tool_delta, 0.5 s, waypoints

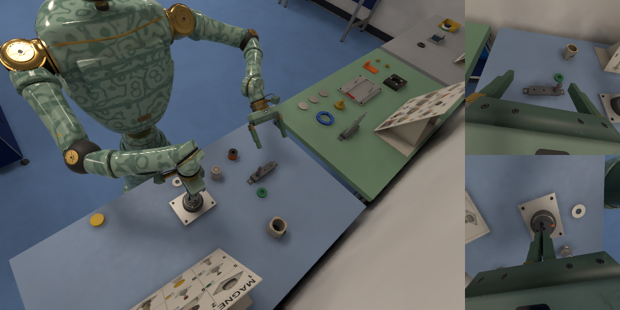R -63 730 347, 0 100 0, -57 0 82, 4. L 224 695 558, 42 57 -71, -86 0 -51, 110. Base. Camera 855, 9 82 56, 99 -10 0

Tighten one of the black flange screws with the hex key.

R500500501500500494526 L500500500 B500500500
